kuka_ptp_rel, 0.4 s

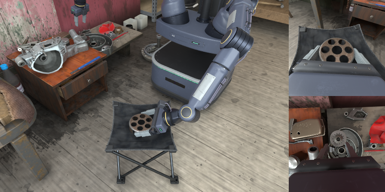R joints 42 42 -26 76 -2 34 30, 327 -698 186, 1 -26 -96, -100 -6 1, 55. L joints 18 90 8 45 51 45 54, 681 87 58, 37 -79 -49, -91 -42 0, 107. Torso joints 88. Camera 1150 460 773, -59 -45 -68, -61 79 0

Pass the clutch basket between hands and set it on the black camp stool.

R: PTP_REL {A1 3.09, A2 5.80, A3 0.80, A4 -2.95, A5 1.93, A6 -3.40, A7 0.81}
L: GRIP(97.4)
